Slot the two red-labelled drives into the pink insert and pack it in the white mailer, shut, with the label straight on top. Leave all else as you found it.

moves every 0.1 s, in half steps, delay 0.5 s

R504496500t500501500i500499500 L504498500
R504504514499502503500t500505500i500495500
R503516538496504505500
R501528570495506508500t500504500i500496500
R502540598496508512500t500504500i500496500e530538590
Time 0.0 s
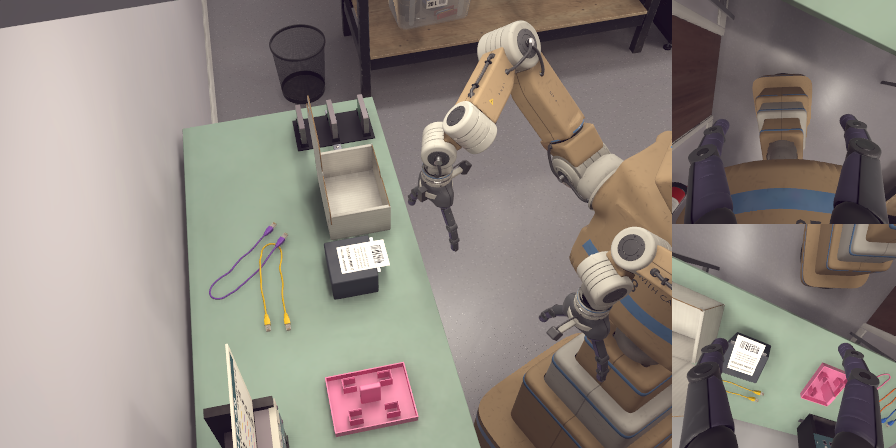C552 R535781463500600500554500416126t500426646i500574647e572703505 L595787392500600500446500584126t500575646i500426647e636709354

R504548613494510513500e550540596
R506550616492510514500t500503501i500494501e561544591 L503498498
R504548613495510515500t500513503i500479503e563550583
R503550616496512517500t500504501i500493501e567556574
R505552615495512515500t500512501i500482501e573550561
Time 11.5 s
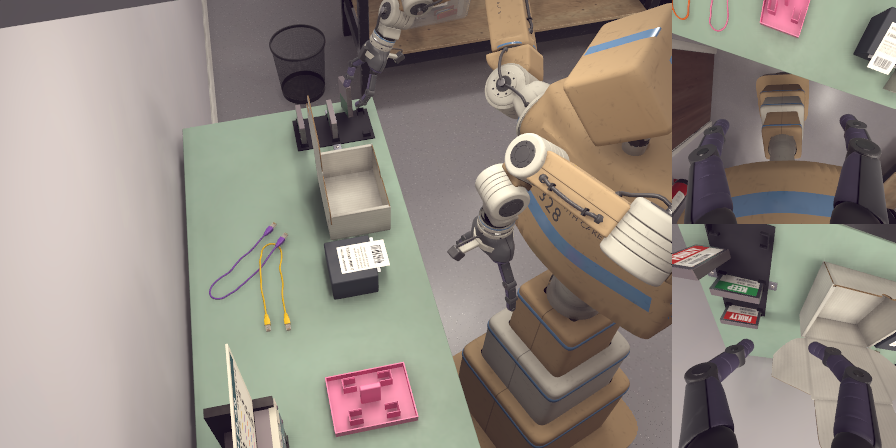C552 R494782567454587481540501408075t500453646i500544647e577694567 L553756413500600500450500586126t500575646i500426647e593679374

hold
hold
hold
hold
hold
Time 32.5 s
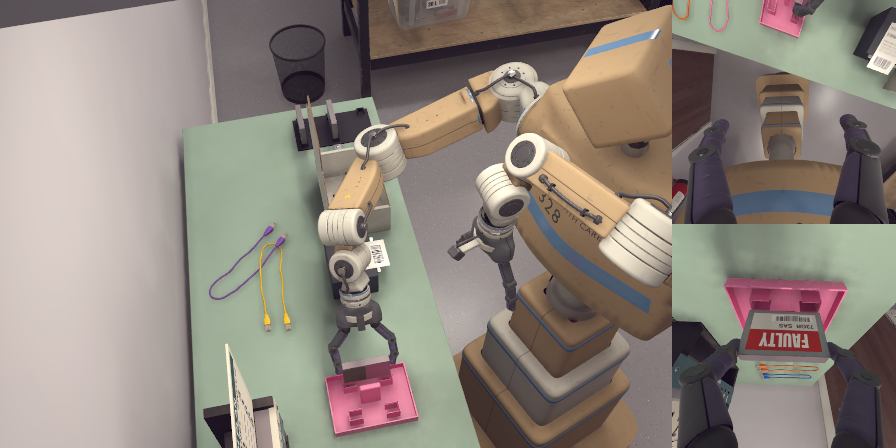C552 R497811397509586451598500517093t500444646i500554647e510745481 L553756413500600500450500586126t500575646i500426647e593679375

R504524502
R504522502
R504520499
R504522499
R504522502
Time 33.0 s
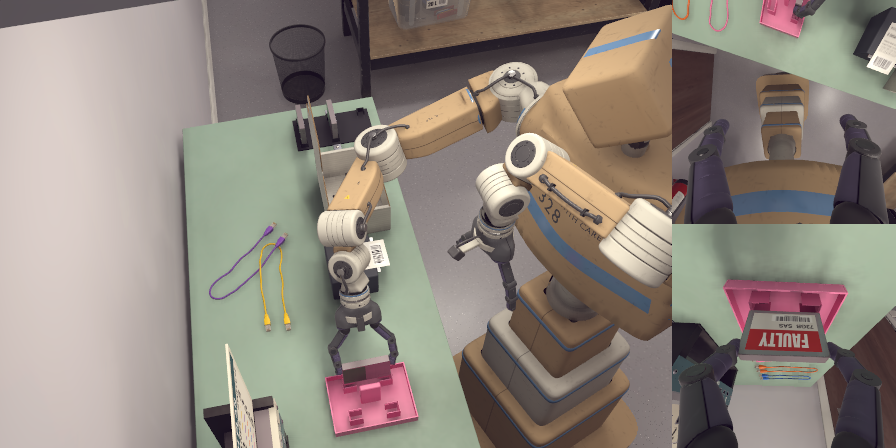C552 R497814397509586451598500518093t500444646i500554647e510746481 L553756413500600500450500586126t500575646i500426647e593679375

R503520501
R503510501
R503502501
hold
hold
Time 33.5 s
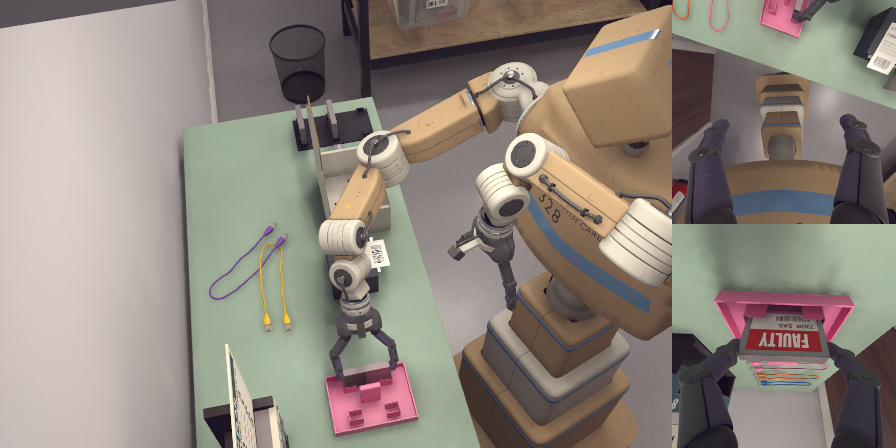C552 R497820397509587451598500518093t500444646i500554647e511749480 L553756413500600500450500586126t500575646i500426647e593679375

R503500501t500514500i500479500
Rt500499500i500500501
Rt500498500i500502500
Rt500496500i500503500
Rt500493500i500506500
Ri500506500
Rt500497500i500503500
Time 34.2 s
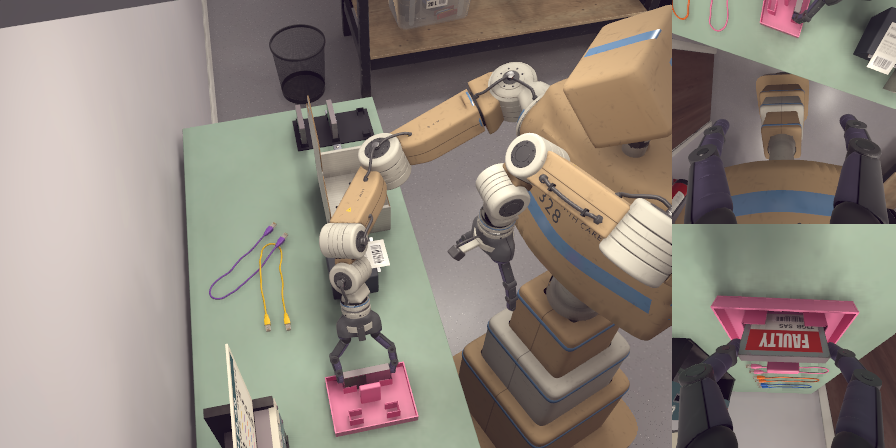C552 R497823397509586450598500518095t500444646i500556647e512750480 L554756413500600500450500586126t500575646i500426647e593679375

hold
R504482499t500501500
R504458499
R505430511t500498500i500503500
R507406532497504499500
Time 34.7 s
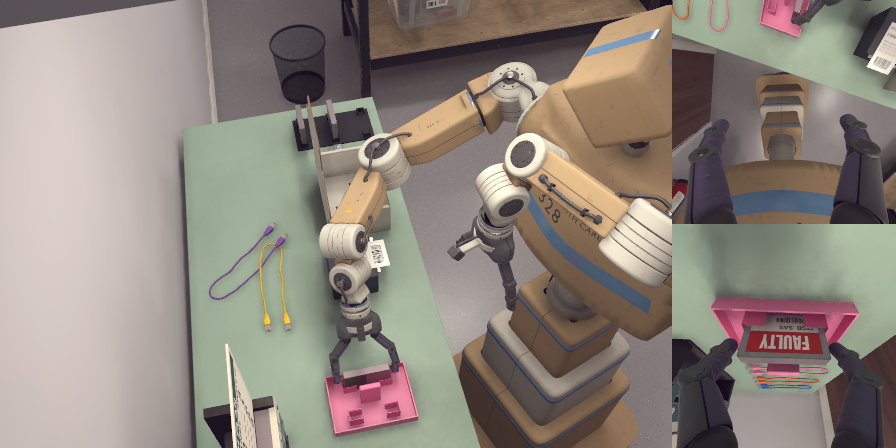C552 R497823397509586451598500518110t500436646i500563647e512750480 L553756413500600500450500586126t500575646i500426647e593679375

R511398558494508499500
R512402586493510497500
R514410602492512496500e490474620
R516418605489514495500e499470619
R518422609489514495500e511460626
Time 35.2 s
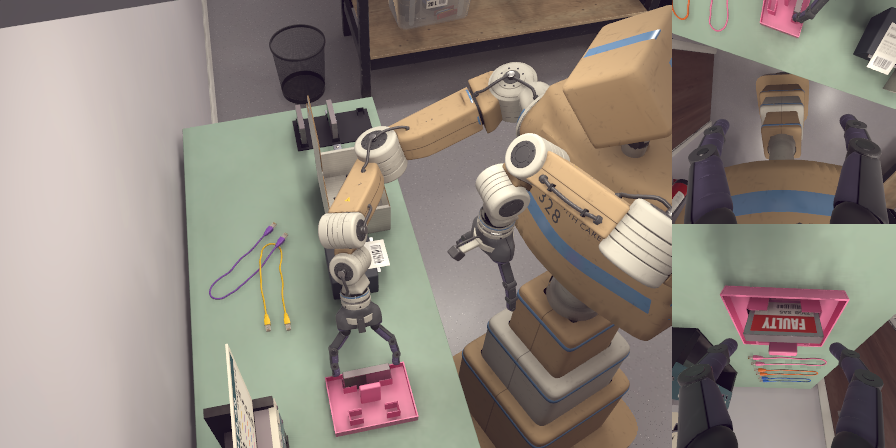C552 R497810400508586450599500517113t500435646i500565647e509745486 L553756413500600500450500586126t500575646i500426647e593679375

R520432612491514494500e527458632
R522436618491516494500e543468631
R522440621491516494500e560468631
R522448625491516494500e580468632
R522456625490516492500
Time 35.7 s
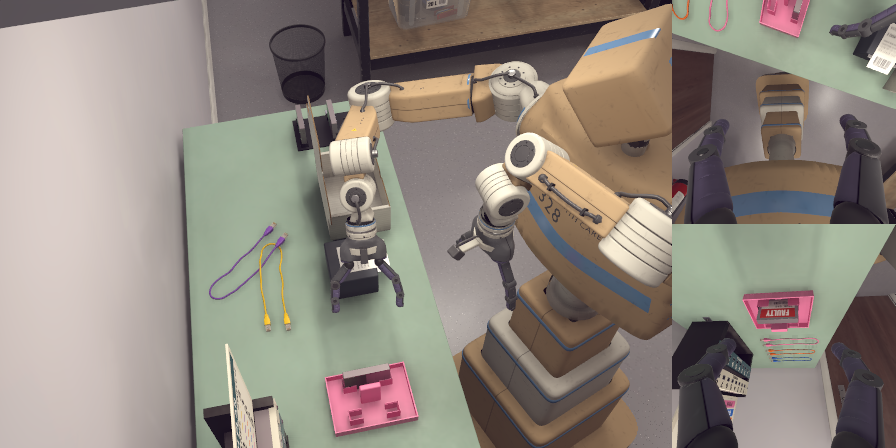C552 R500787426503581442600500504114t500435646i500565647e507738517 L553756413500600500450500586126t500575646i500426647e593679374

R522464628490518492500
R520470629490518492500
R518476630490518492500
R515482632490518492500
R511490633493520493500
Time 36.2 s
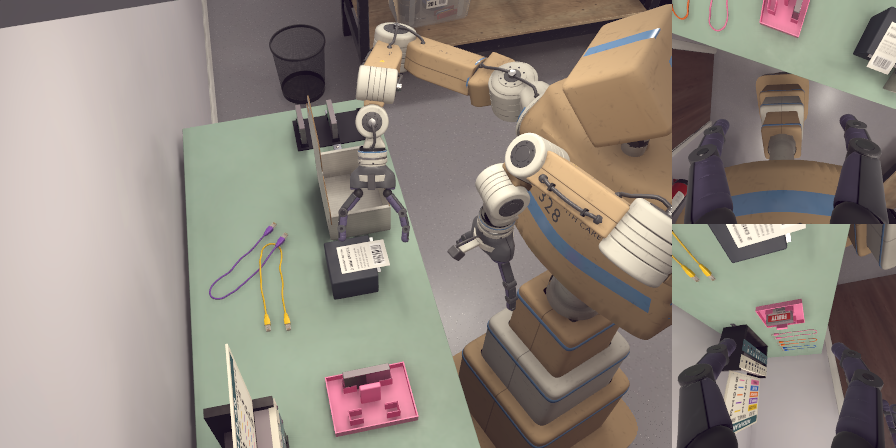C552 R504773458496576435599495489114t500435646i500565647e526728553 L553756413500600500450500586126t500575646i500426647e593679374

R508496633494520492500
R503502633494520492500
R502506631494520492500e555484499
R497512630497522492500e532486497
R490516630499524491500e509484496
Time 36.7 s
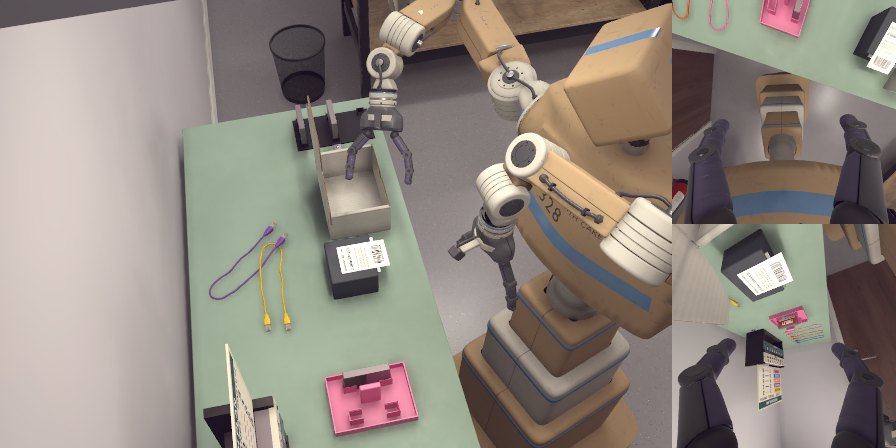C552 R508768493489570430595487472114t500435646i500565647e564714572 L554756413500600500450500586126t500575646i500426647e593679374

R483520628500524490500e485484496
R477522627503524491500e466488496
R471524621505524489500
R462528622506526491500
R452530618509528492500
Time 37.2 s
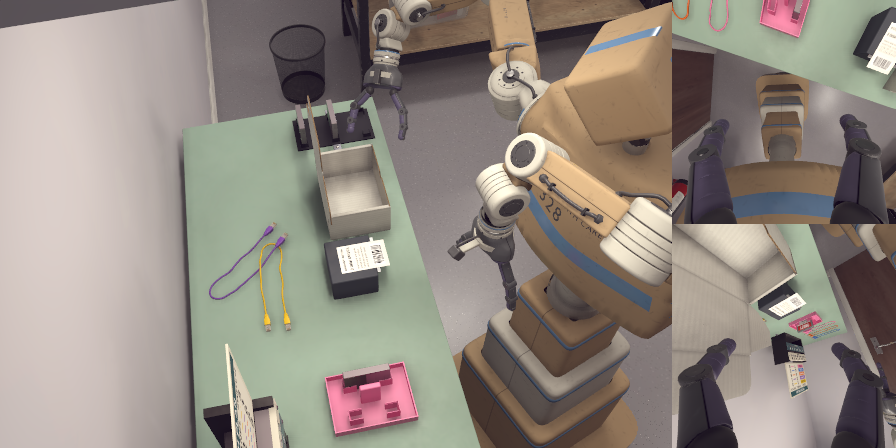C552 R506770528480568429586479455114t500435646i500565647e579709572 L554756413500600500450500586126t500575646i500426647e593679374

R444530610510528490500
R434532603512530492500
R424534595515532494500
R420536581518534495500
R417540563520536494500
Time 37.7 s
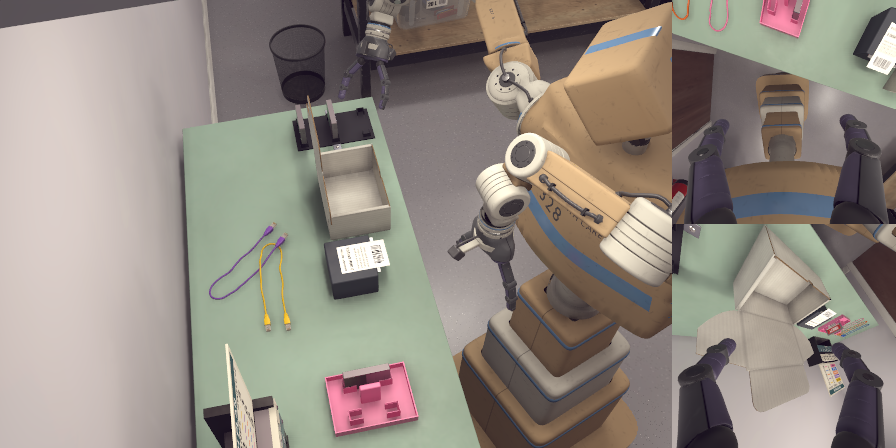C552 R497777562470572437572474436114t500435646i500565647e566707571 L553756413500600500450500586126t500575646i500426647e593679374

R417542549521536495500
R421548527522538500500
R426554505523540501500
R433560490521536503500
R450570483518528502500
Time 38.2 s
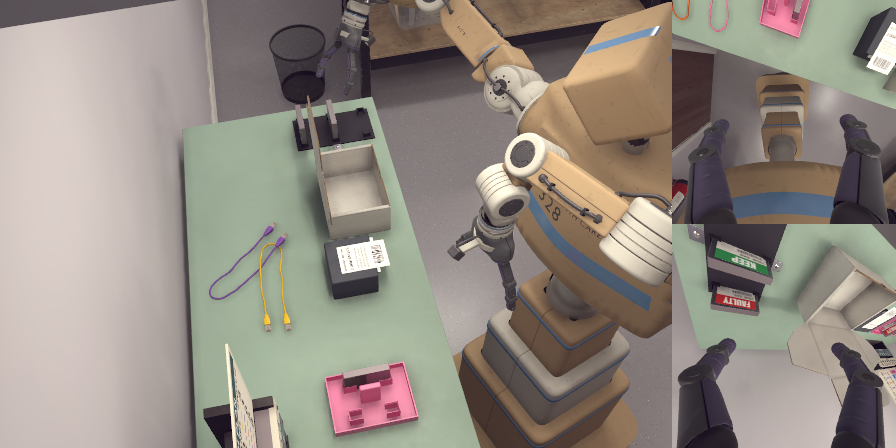C552 R476786587460581457550480416114t500435646i500565647e543717565 L553756413500600500450500586126t500575646i500426647e593679374

R473572482512520504500
R492556488
R504540495
R509530499500502500500e490522492 Le498502508
R508516497
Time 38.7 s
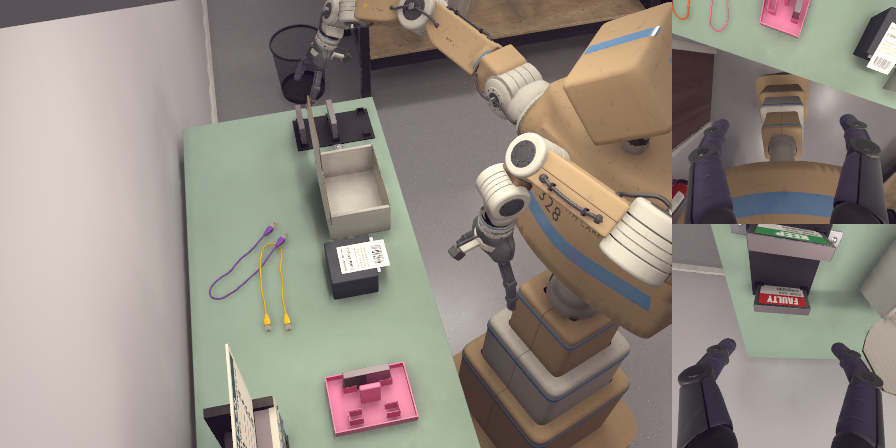C552 R457801590452587486523497403114t500435646i500565647e536722561 L553756413500600500450500586126t500575646i500426647e593679374

hold
hold
hold
R509494496
hold
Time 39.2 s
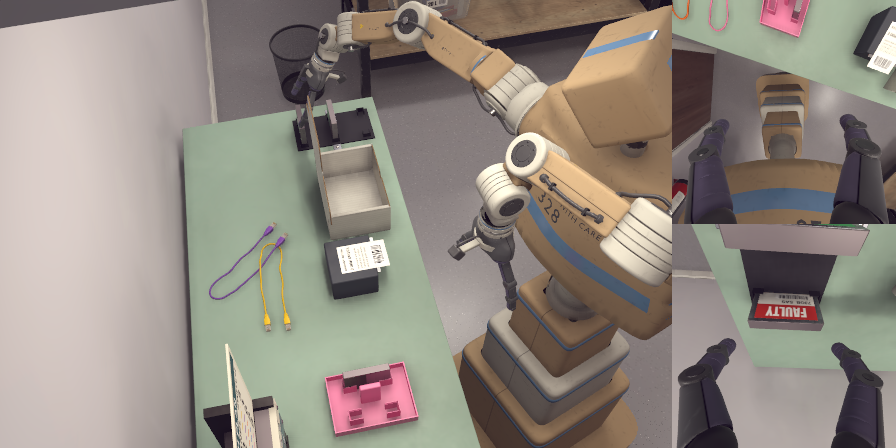C552 R455811589451587491519500402114t500435646i500565647e534727560 L553756413500600500450500586126t500575646i500426647e593678374

hold
R508492497
R510490500
R509490503501502502500
R511490505
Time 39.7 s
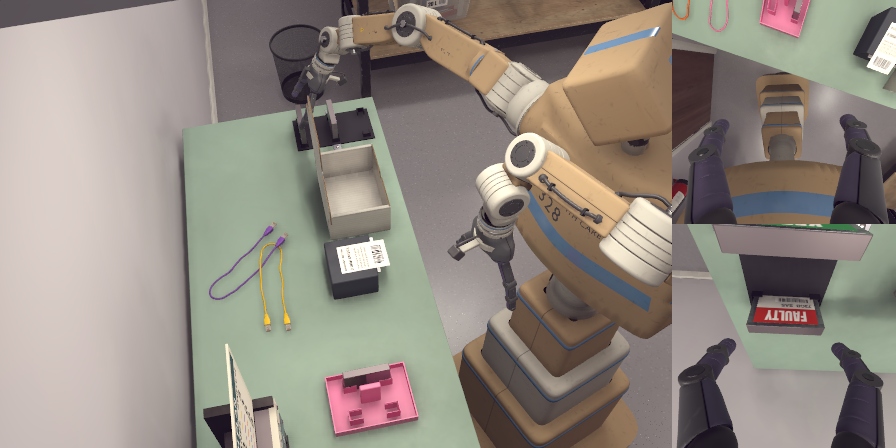C552 R455812589451587491518500402114t500435646i500565647e534728560 L553756413500600500450500586126t500575646i500426647e593679374

R512488507503502501500
R512486511503504501500
R512488511
R515488512501504502500
R515490512501504502500e508498504
R516492509501504502500e509500506
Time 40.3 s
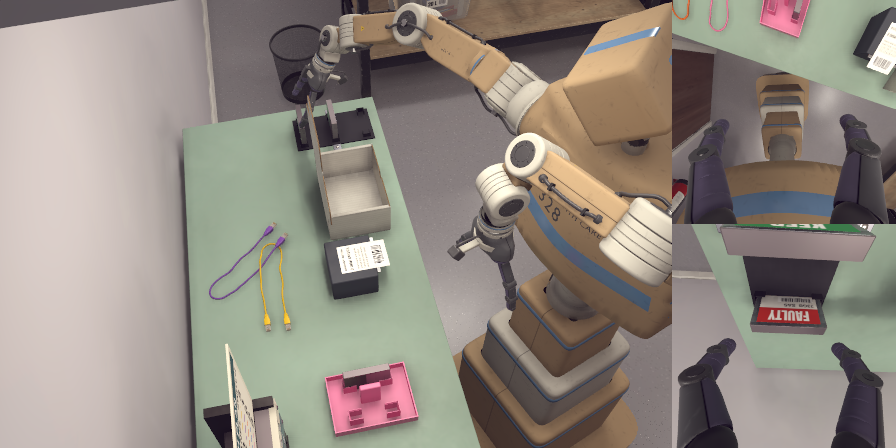C552 R456812591450586492517500402114t500435646i500565647e534728561 L553756413500600500450500586126t500575646i500426647e593679374

R517494508e506502505
R515496504500502500500e502506503
R514496503e504506499
R513498498500502500500e506508501
R514500495e506508501
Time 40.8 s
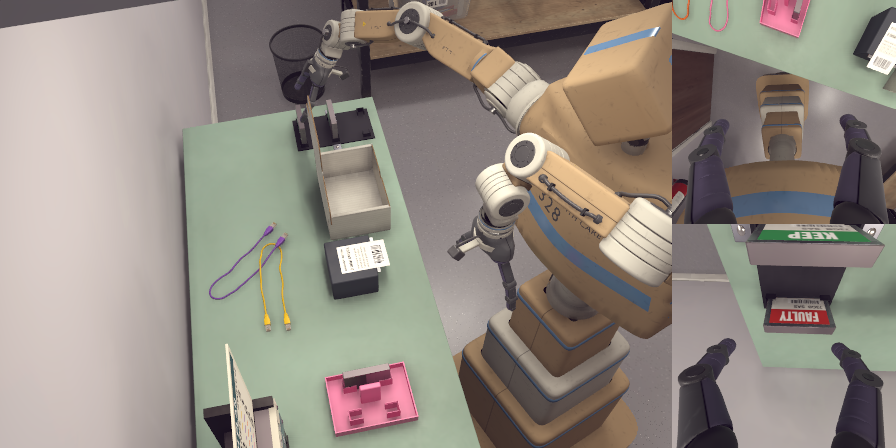C552 R457810595449586494514502401114t500435646i500565647e536728562 L553756413500600500450500586126t500575646i500426647e593679374

R512502492499502498500e500508500
R509502489499500498500e498510497
R508502487e496510498
R504498485500498500500e495510496
R502496484498498501500
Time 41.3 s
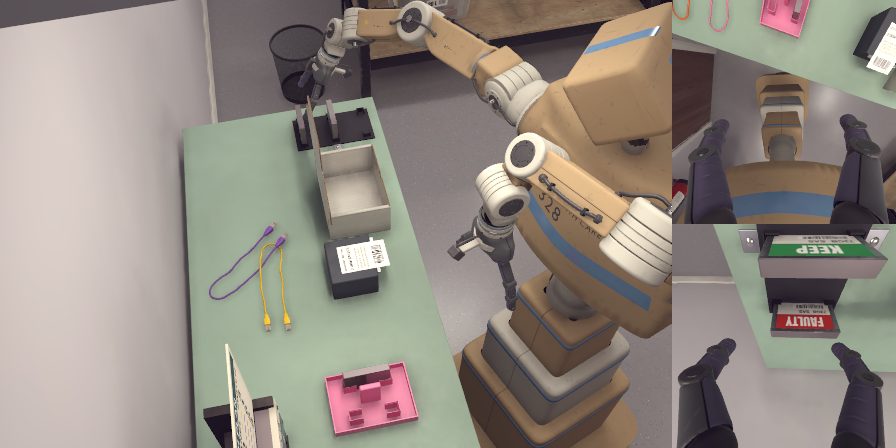C552 R459811597449586495512502401114t500435646i500565647e537730562 L553756413500600500450500586126t500575646i500426647e593679374

R502496484498498501500
R500496483499496498500
R500492483e490506492 Le500504507
R500492483499496498500e486508490
R499488488e487504487
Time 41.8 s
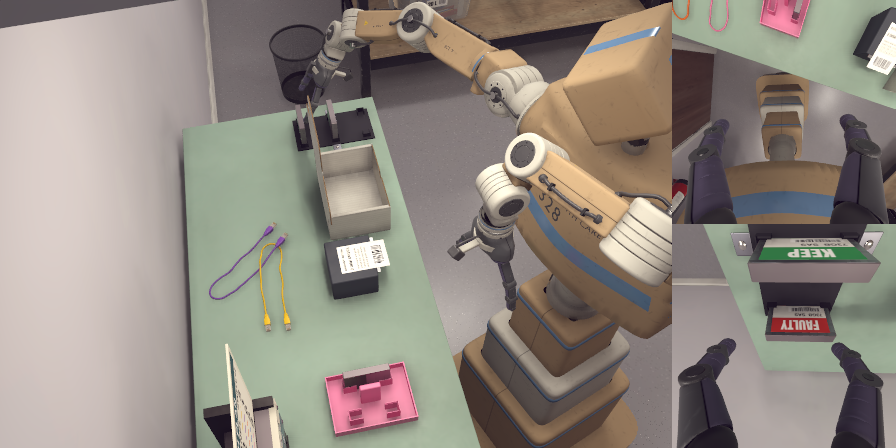C552 R459812595450587494513501401114t500435646i500565647e536731562 L553756413500600500450500586126t500575646i500426647e593679374

R500494486500496500500e492498496 Le497504507
R500490490e497492499 Le497504507
R503490491e490506492
R502492492499498498500e488510489
R504494492e497496499
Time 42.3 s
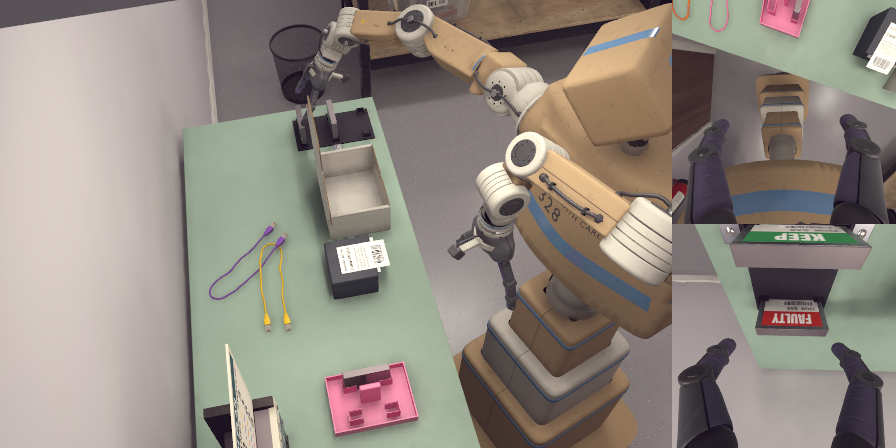C552 R457811591450586492516500401114t500435646i500565647e534733560 L553756413500600500450500586126t500575646i500426647e593679374

Re502492503
R508494497
hold
hold
hold
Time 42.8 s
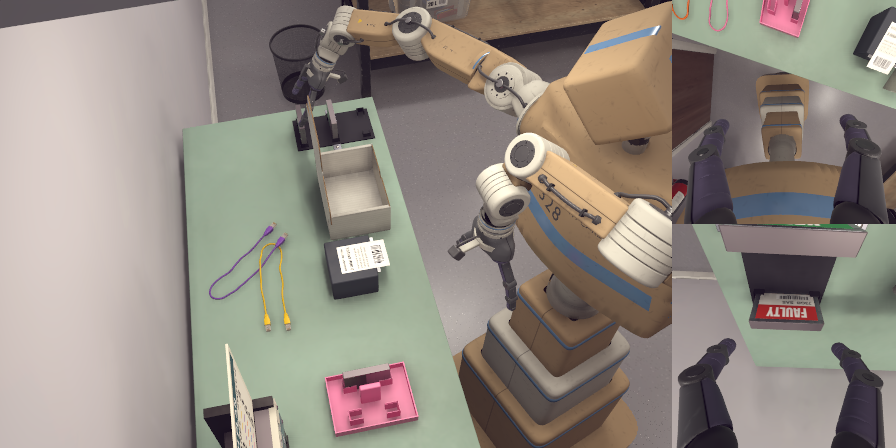C552 R455810589451587491518500402114t500435646i500565647e533732559 L553756413500600500450500587126t500575646i500426647e593679374

hold
hold
R505494494
hold
hold
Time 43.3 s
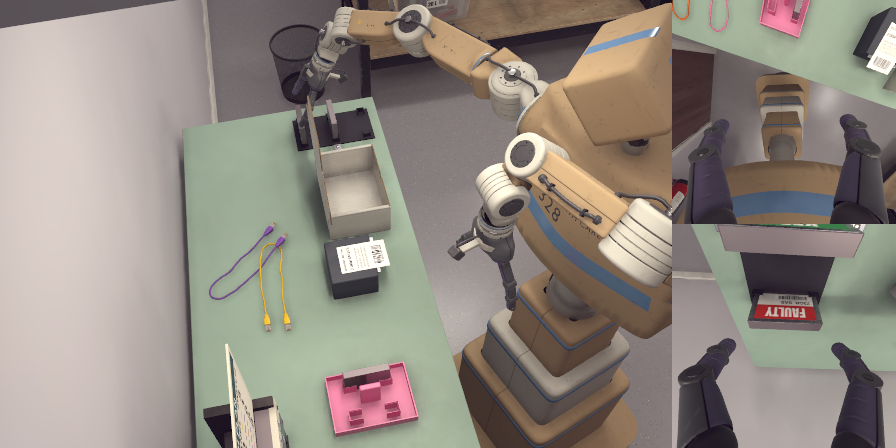C552 R456810589451587491518500402114t500435646i500565647e534731560 L553756413500600500450500586126t500575646i500426647e593679374

hold
R504512499501500502500
R503530498
R505536497
R505534497
R503530498
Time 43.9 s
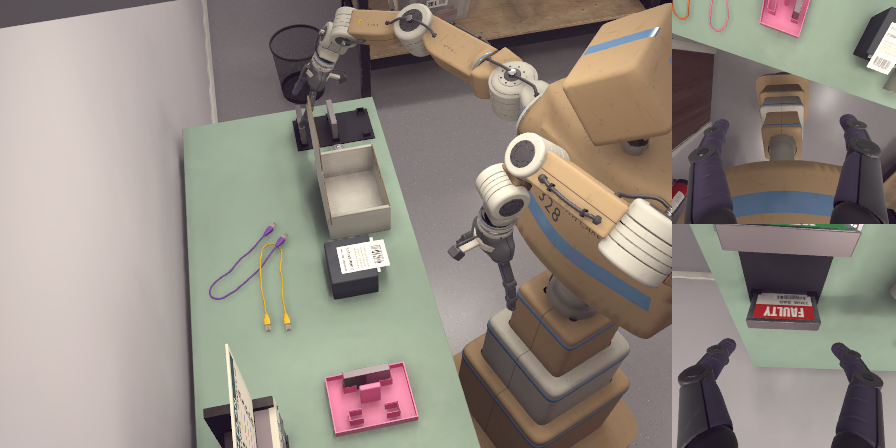C552 R456810589451587491518500402114t500435646i500565647e534731560 L553756413500600500450500586126t500575646i500426647e593679374

R504526495
R505512497
hold
R503494498
Rt500507500i500495500
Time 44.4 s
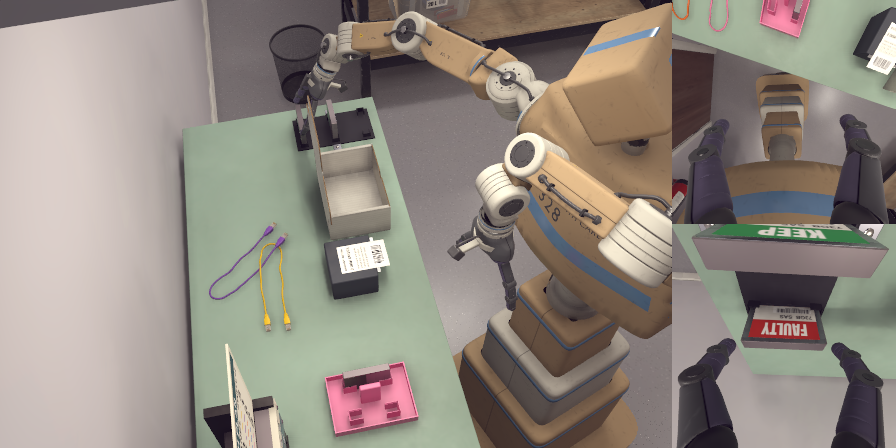C552 R456819589451587491518500402114t500435646i500565647e533734559 L553756413500600500450500586126t500575646i500426647e593679374

Rt500513500i500489500
Rt500512500i500489500
Rt500505500i500489500
Rt500498501i500495501
Rt500509502i500480501
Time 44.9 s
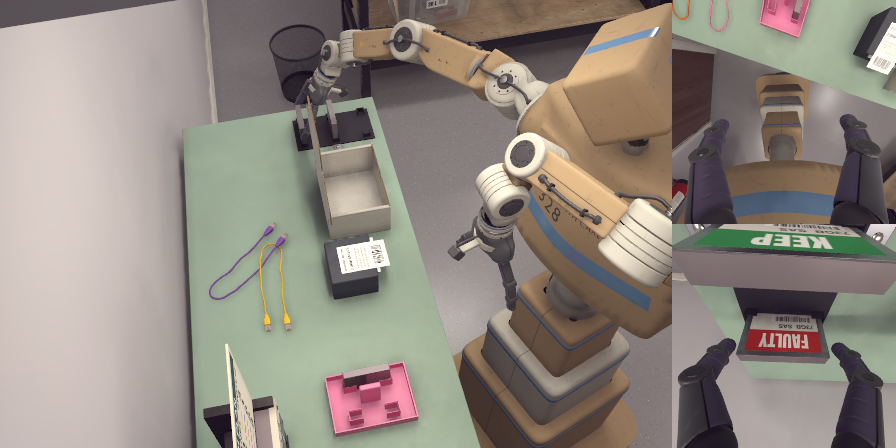C552 R456822589451587491518500402114t500435646i500565647e532737558 L553756413500600500450500586126t500575646i500426647e593679374

Rt500521501i500466499
Rt500525500i500463497
Rt500528499i500461495
Rt500528498i500460495
R505494497
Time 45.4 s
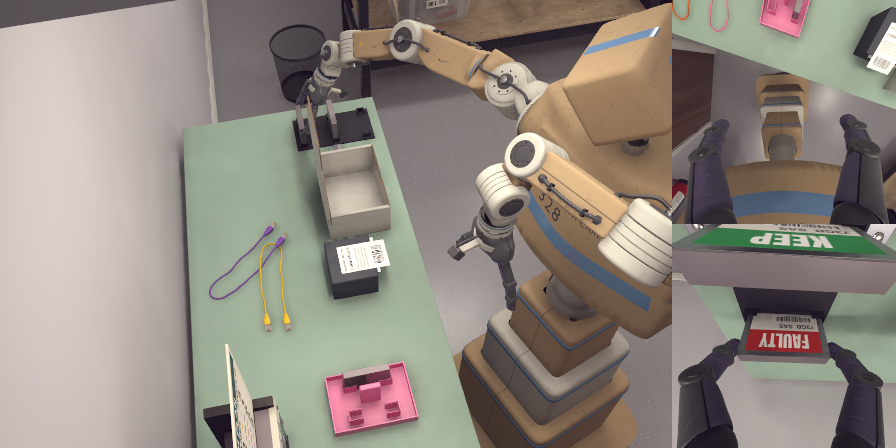C552 R456822589451587491518500402096t500442647i500555647e532737558 L553756413500600500450500586126t500575646i500426647e593679374

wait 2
R503474498
R503452498
R503426498
R511410498
R536410500500496500500
R565418504500490500500
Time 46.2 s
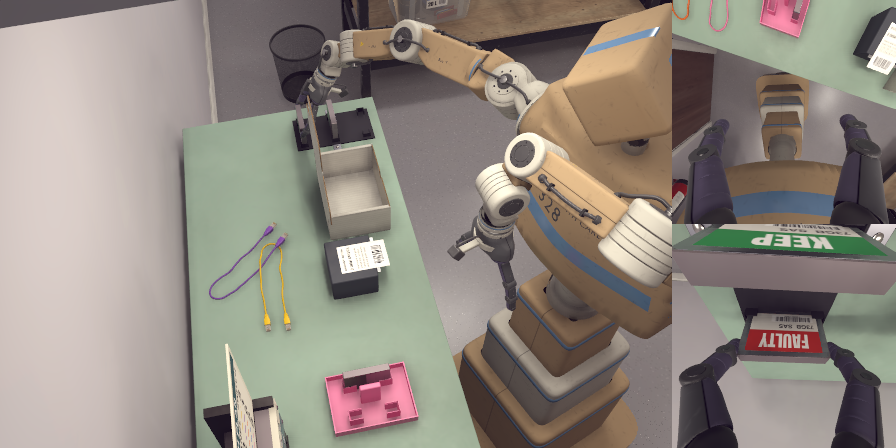C552 R456821589451587491518500402093t500444646i500554647e533736559 L553756413500600500450500586126t500575646i500426647e593679374

R599438510500482500500
R621458514499476498500
R631468515499470498500
R628472510498464501500
R620476491498452501500
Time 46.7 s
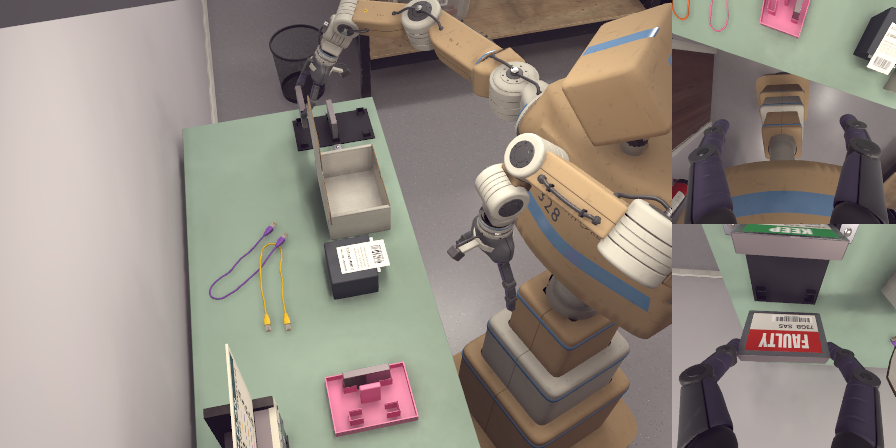C552 R462801590450586490521501402093t500444646i500554647e543728566 L553756413500600500450500587126t500575646i500426647e593679374

R606480467499442498500
R575486429499442498500
R547492395499446498500
R528494377500454500500
R518494369498460501500
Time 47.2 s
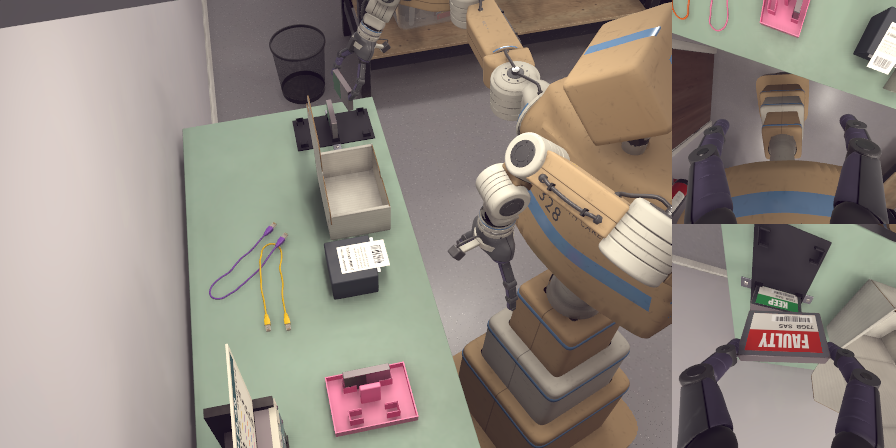C552 R493794592456586476549501413093t500444646i500554647e567722574 L554756413500600500450500586126t500575646i500426647e593679374

R513496370497468499500e508516502
R510496370497472499500e499522503
R508496369497474499500e487522502
R506496370499476498500
R506496367499478498500
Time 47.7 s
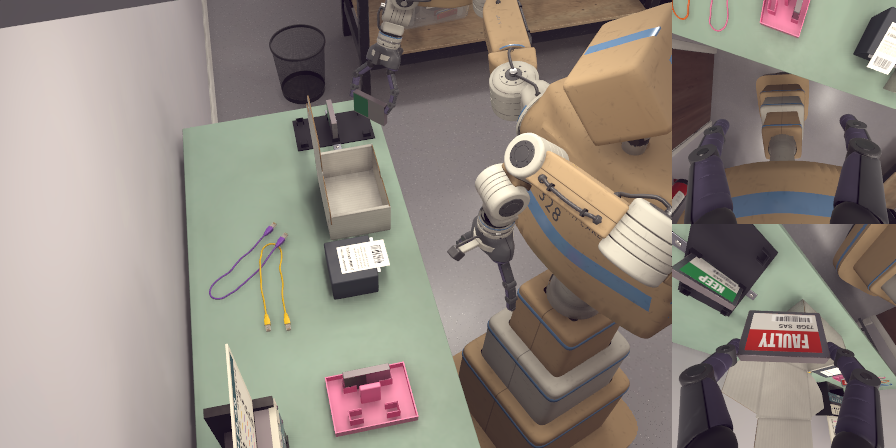C552 R506792565471587460582501443093t500444646i500554647e577719574 L553756413500600500450500586126t500575646i500426647e593679374

R506496367498480501500
R506496370498482501500
R505496366497482499500e421514491
R504498367497484499500e408514478
R502498368498484501500e398506468
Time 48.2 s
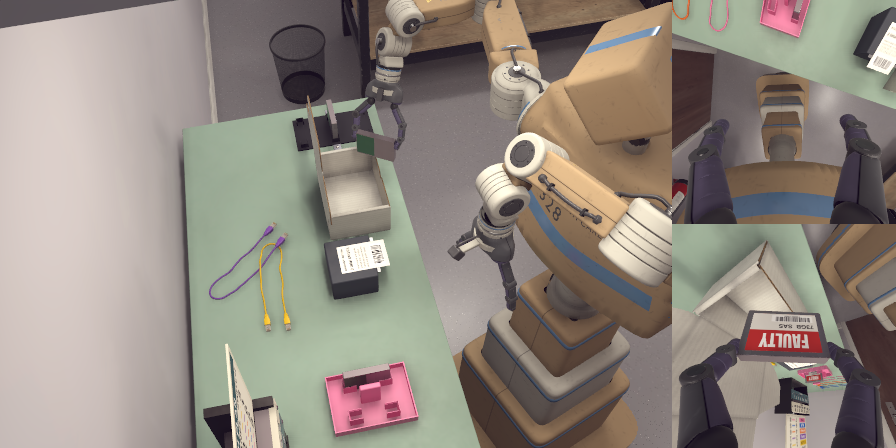C552 R508793531482587454593500464093t500444646i500554647e573723574 L553756413500600500450500586126t500575646i500426647e593679374

R503498370498484501500
R503498370499486498500
R501496366499486498500
R502498371498486501500
R500498372498486501500e402504402
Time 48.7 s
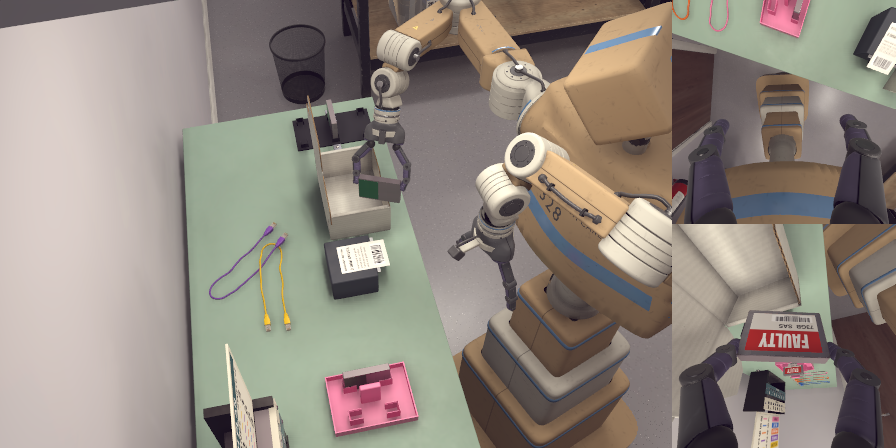C552 R508793496489587452598501479093t500444646i500554647e552726570 L553756413500600500450500586126t500575646i500426647e593679374

R496500370498486501500e409502388
R494500371498488501500e421504377
R496502370500488500500e437504376
R494502371498488501500e453504377
R493502372498488501500e466504376
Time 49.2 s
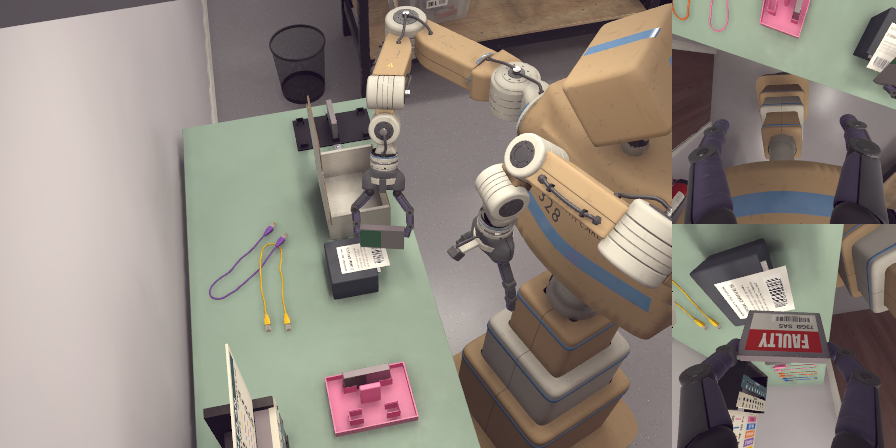C552 R508794465495587450600500491093t500444646i500554647e527727554 L553756413500600500450500586126t500575646i500426647e593679374

R490500371498488501500e477504370
R487502374498490501500e490502376
R485504372498490501500
R484504370499490503500
R483504371499490503500
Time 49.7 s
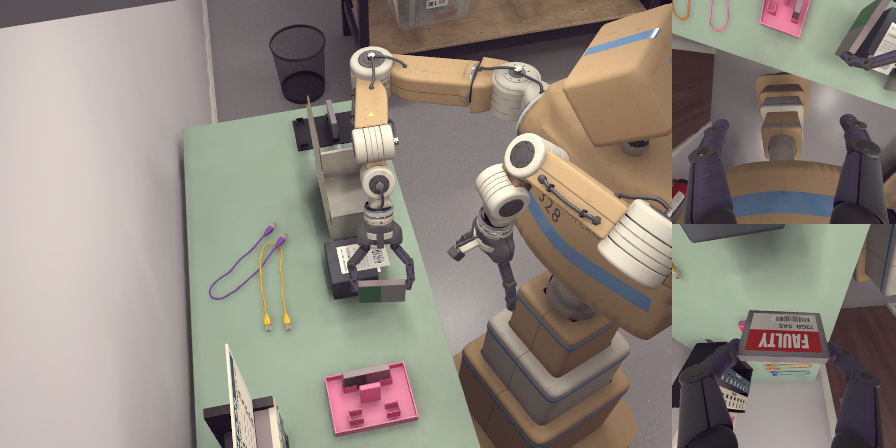C552 R506796426502587450600500504093t500444646i500554647e505728514 L553756413500600500450500586126t500575646i500426647e593679374

R483510383498490501500
R488528414
R492546450498496504500
R495552479
R498548497498500501500
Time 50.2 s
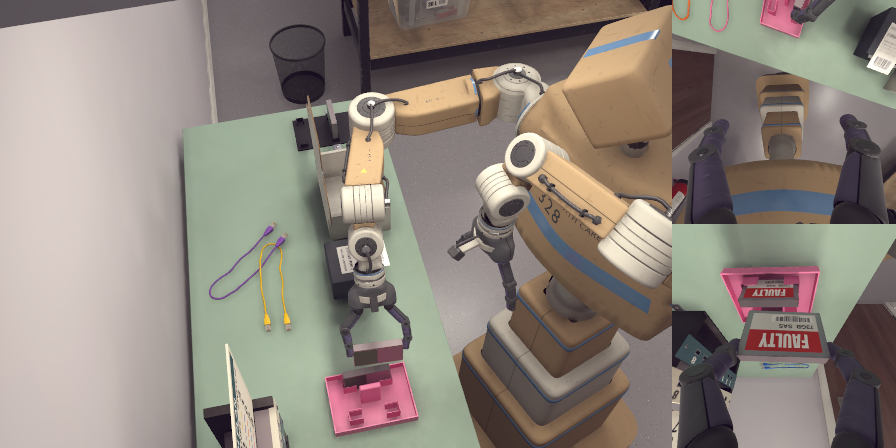C552 R502798392508587451599500514093t500444646i500554647e508728479 L553756413500600500450500587126t500575646i500426647e593679375

R498528504
R501508504
hold
hold
hold
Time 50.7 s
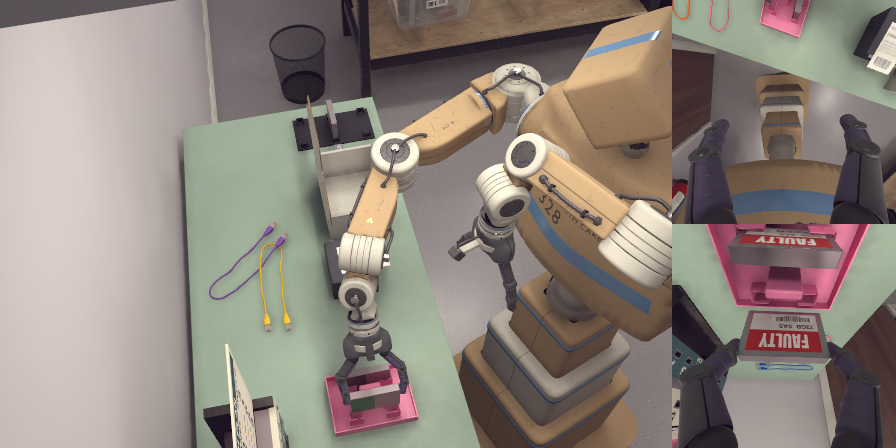C552 R501809379509586451598500519093t500444646i500554647e516734462 L554756413500600500450500586126t500575646i500426647e593679375

hold
R502496503
R502498506
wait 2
R504510502
R504522502
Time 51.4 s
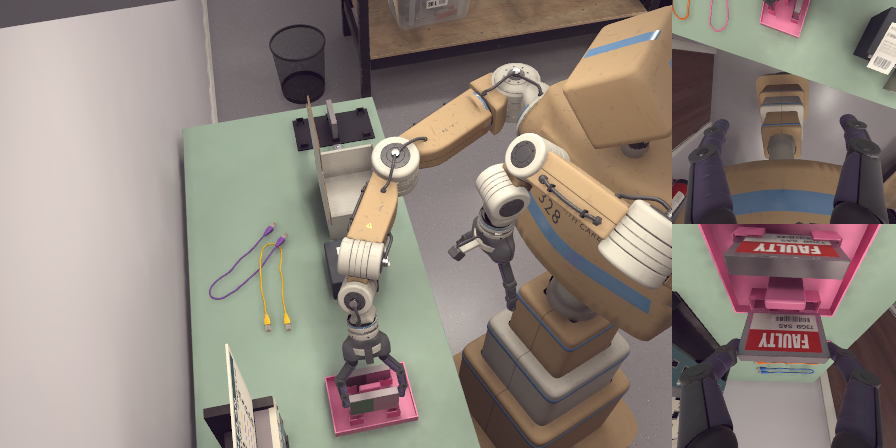C552 R500811379509586450598500518093t500444646i500554647e516735463 L554756413500600500450500586126t500575646i500426647e593679375

R504524502
R504520502
R504520502501500502500
R504524502
R503524501
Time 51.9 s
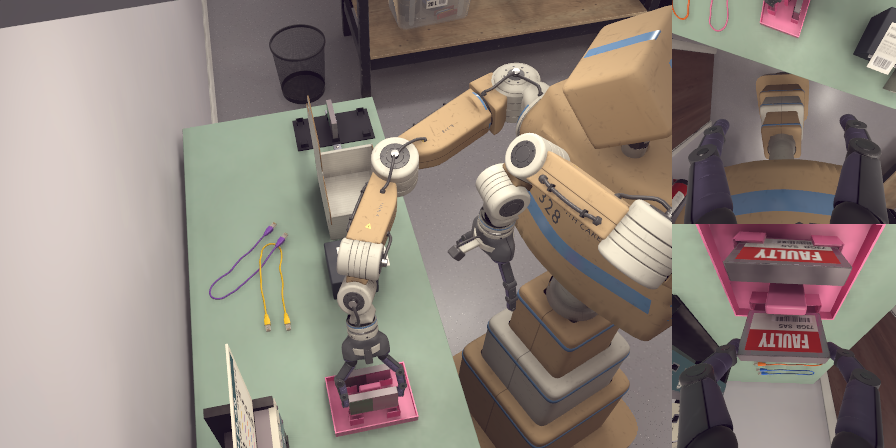C552 R500814380509586450598500518093t500444646i500554647e516737463 L554756413500600500450500586126t500575646i500426647e593679375

R504522502
R504510502
R504500502
hold
hold
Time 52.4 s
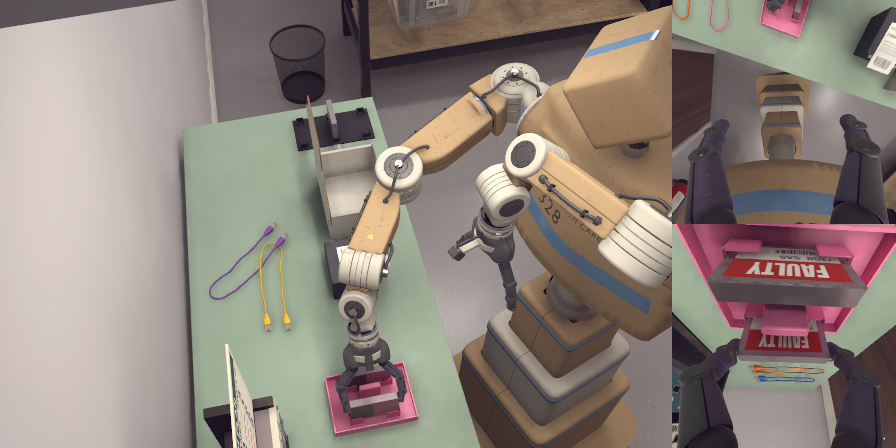C552 R500821379509587451598500519093t500444646i500554647e518741461 L554756413500600500450500586126t500575646i500426647e593679375

Rt500513501i500479500
R504498502500500500500t500501500i500500501
Rt500498500i500502500
Rt500496500i500504500
Rt500493500i500506500
Ri500506500
Rt500498500i500503500
Ri500500499
R503486501
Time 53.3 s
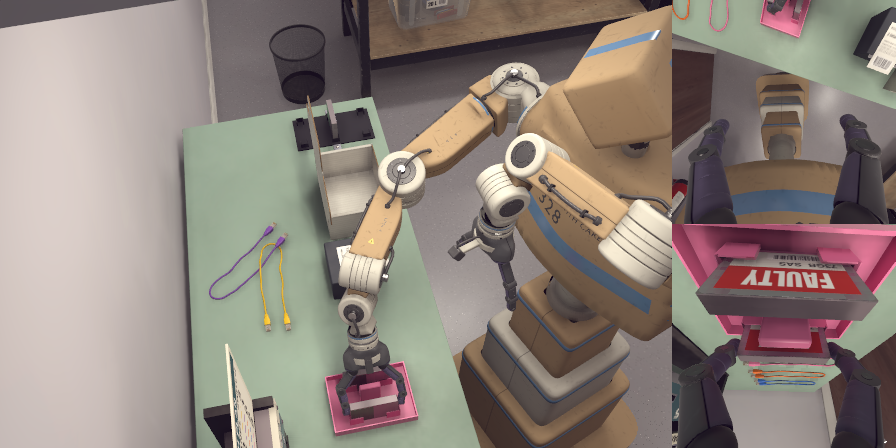C552 R500823380509587451598500518097t500443646i500557647e519742460 L554756413500600500450500586126t500575646i500426647e593679375

R503468501
R502446503t500513500i500491500
R504428509t500512500i500488500
R500432524t500510500i500488500
R495458549t500505500i500488500
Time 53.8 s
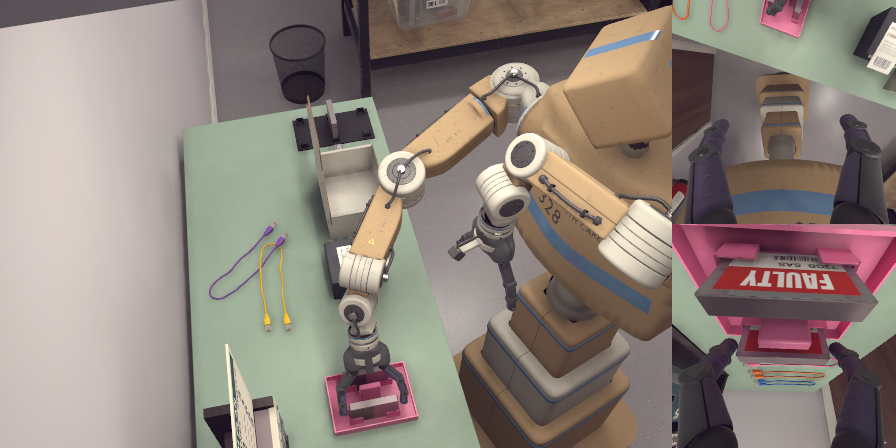C552 R500823380509587451598500518109t500437646i500562647e519742460 L554756413500600500450500586126t500575646i500426647e593679375

R494492552i500495500
R497516531t500504500i500495500
R501524509t500507500i500497500
Rt500502500i500489499
R506502498t500501500i500498500
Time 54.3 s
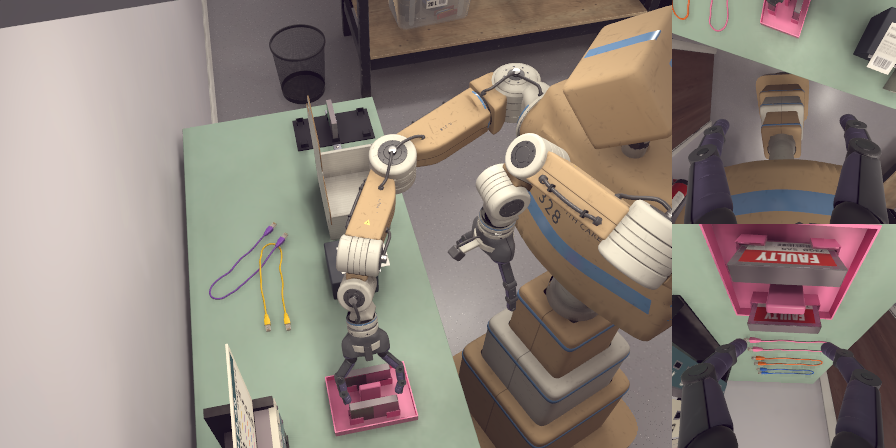C552 R499809383508587451598501518084t500449646i500549647e512734469 L554756413500600500450500586126t500575646i500426647e593679375

Rt500502499
hold
R503504501t500504500i500495500
R504518499t500505500i500495500
R504528499t500505500i500495500
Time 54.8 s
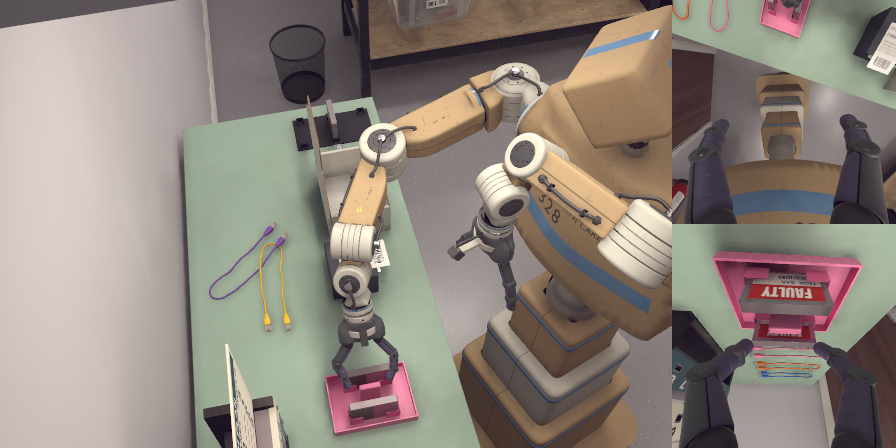C552 R498812388509587451598500518067t500455647i500539646e511736473 L553756413500600500450500586126t500575646i500426647e593679374

R503530501t500505500
R503528501t500505500i500491499
R503526501t500501500i500499500
R504518499t500501500
Rt500499500
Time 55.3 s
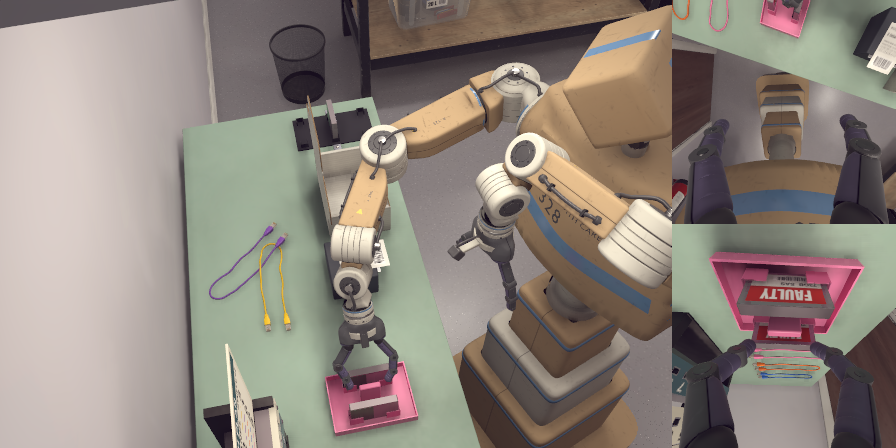C552 R498815388509587451598500518060t500461646i500537647e512738472 L553756413500600500450500586126t500575646i500426647e593679375

hold
Rt500506500i500494500
Rt500512500i500488500
Rt500512500i500488500
Rt500502499i500496499
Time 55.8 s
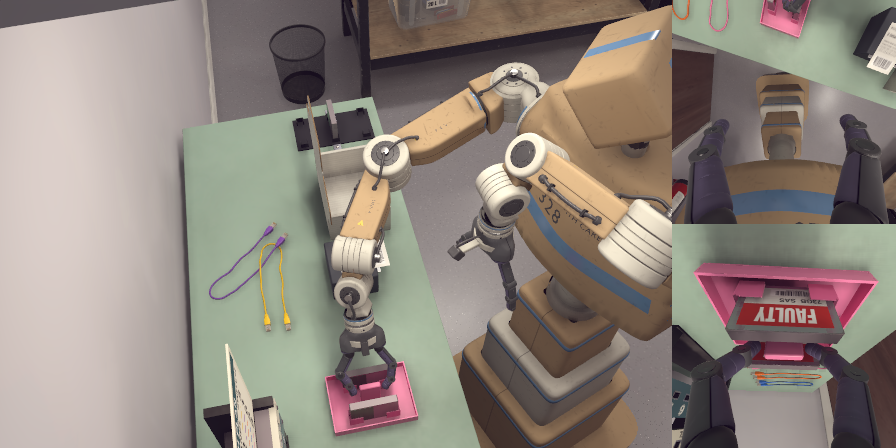C552 R498822388509587451598500518053t500465646i500534647e513742471 L553756413500600500450500586126t500575646i500426647e593679375

Rt500509497i500484495
Rt500518493i500471488
Rt500524491i500466485
Ri500467486
Rt500524491i500466485
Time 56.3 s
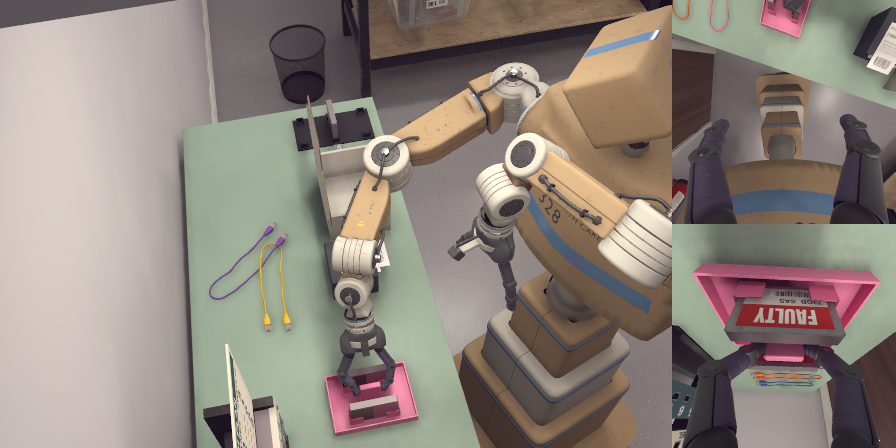C552 R498822388509587451598500518041t500471646i500529647e513742471 L553756413500600500450500586126t500575646i500426647e593679375

Ri500466486
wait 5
R504494499
hold
hold
R503476501 Lt500488500i500512500
R503454505
R506436515500502500500 Lt500489500i500511500
R513428533502504499500e479456543 Lt500493499i500510499
R519438560501506497500 Lt500494500i500511500
R524456585501508497500 Lt500495500i500511500
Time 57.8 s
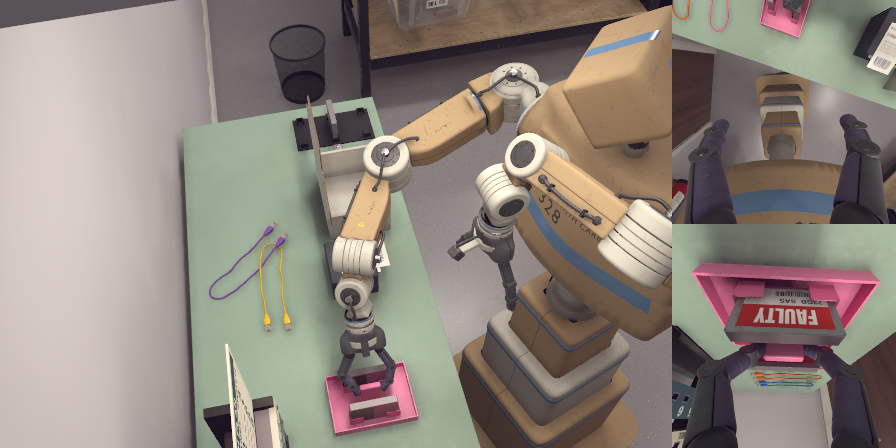C552 R498821388509587451598500518038t500473645i500527646e513741471 L553756413500600500450500586126t500571647i500429647e593679375

R526466598499508496500 Lt500494500i500512500
R526466598501508494500 Lt500493500i500512500
R528468595502508496500 Lt500492500i500512500
R527468593502510496500 Lt500492500i500512500
R525468597501510494500 Lt500492500i500512500
